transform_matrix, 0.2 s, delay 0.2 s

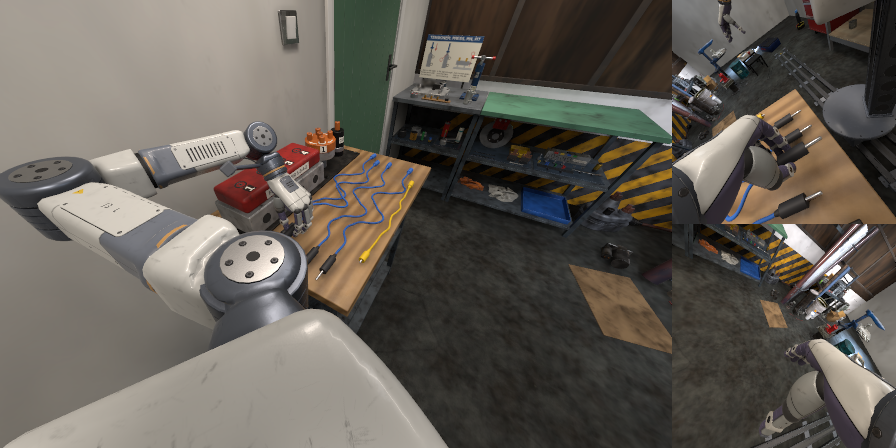R 574 -116 138, 0 0 -100, 100 0 0, 96, tips 15 -12 123, 21 106 124, 4 106 125, -13 107 122, -28 104 102. L 164 499 70, -12 -4 -99, -53 85 3, 15, tips 16 -33 124, 20 -63 126, 4 -63 125, -12 -56 121, -28 -58 109. Base. Head 64 43. Camera 86 74 479, 32 65 -69, 90 -44 0
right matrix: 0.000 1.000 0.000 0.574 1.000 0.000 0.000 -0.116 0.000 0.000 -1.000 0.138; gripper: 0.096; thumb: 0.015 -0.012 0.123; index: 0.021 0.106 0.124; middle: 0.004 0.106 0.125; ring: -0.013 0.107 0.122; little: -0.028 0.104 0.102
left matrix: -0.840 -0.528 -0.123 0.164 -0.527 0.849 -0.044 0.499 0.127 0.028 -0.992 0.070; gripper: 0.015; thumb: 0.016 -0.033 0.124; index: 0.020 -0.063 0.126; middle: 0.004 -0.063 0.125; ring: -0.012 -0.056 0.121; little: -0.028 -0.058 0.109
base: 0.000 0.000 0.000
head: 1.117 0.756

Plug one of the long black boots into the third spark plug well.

left matrix: -0.785 -0.585 -0.205 0.176 -0.615 0.774 0.150 0.531 0.070 0.244 -0.967 0.155; gripper: 0.000; thumb: 0.019 -0.065 0.110; index: 0.020 -0.042 0.119; middle: 0.004 -0.054 0.122; ring: -0.012 -0.054 0.120
